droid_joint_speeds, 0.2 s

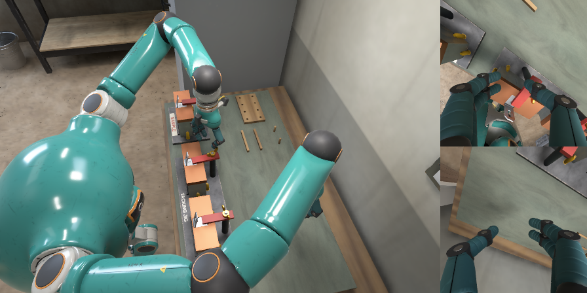R joints 140 47 -96 68 -61 93 104, 582 -89 195, 1 1 -100, -57 82 0, 51, tips 0 -35 146, 12 33 147, -12 33 147. L joints 135 78 -81 125 -61 90 24, 382 166 164, -1 -1 -100, 62 -79 0, 38, tips 0 26 144, 12 -29 147, -12 -29 147. Torso joints 390. Base. Camera 350 -397 854, 8 61 -79, 99 -11 1

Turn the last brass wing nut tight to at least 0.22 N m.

[0.00, 0.00, 0.00, 0.01, 0.00, 0.00, 0.01, 0.60, 0.000, 0.000, 0.000, 0.000, 0.000, 0.000, 0.000, 0.000, 0.000, -0.01, -0.22, 0.00, -0.19, -0.04, 0.00, 0.03, 0.68, 0.000, 0.000, 0.000, 0.000, 0.000, 0.000, 0.000, 0.000, 0.000, 0.000, 0.000, 0.000, 0.00]
